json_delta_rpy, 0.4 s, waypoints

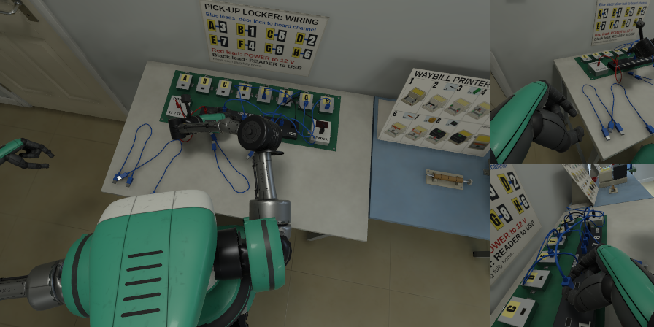R 591 -148 100, 71 -32 -62, -38 -93 4, 2, tips 16 36 123, 16 61 125, 7 45 63, -10 43 56, -22 42 51. L 424 432 214, -19 -58 -80, -92 38 -5, 9, tips 15 -29 124, 15 -64 126, 7 -43 74, -10 -40 66, -21 -39 59. Base. Camera 43 -156 1061, 32 -4 -95, -14 -99 0

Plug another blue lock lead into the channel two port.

{"right": {"position": {"x": 4.3, "y": 4.7, "z": -27.2}, "rotation": {"roll": 0.1, "pitch": -0.1, "yaw": 0.1}, "grip": 0.00, "thumb": {"thumb_x": 1.0, "thumb_y": 15.0, "thumb_z": -6.0}, "index": {"index_x": 3.0, "index_y": -16.0, "index_z": -6.0}, "middle": {"middle_x": 0.0, "middle_y": 0.1, "middle_z": 0.0}, "ring": {"ring_x": -0.1, "ring_y": 0.2, "ring_z": -0.3}, "little": {"little_x": 0.4, "little_y": 0.0, "little_z": 0.0}}, "left": {"position": {"x": -0.1, "y": -0.5, "z": 0.3}, "thumb": {"thumb_x": 0.0, "thumb_y": 0.3, "thumb_z": 0.0}, "index": {"index_x": 0.6, "index_y": -0.6, "index_z": 0.0}, "middle": {"middle_x": 0.2, "middle_y": -0.2, "middle_z": -0.3}, "ring": {"ring_x": 0.0, "ring_y": 0.0, "ring_z": 0.1}, "little": {"little_x": 0.7, "little_y": 0.2, "little_z": -0.4}}, "base": {"forward": 0.0, "left": 0.1, "turn_left": 0.0}}
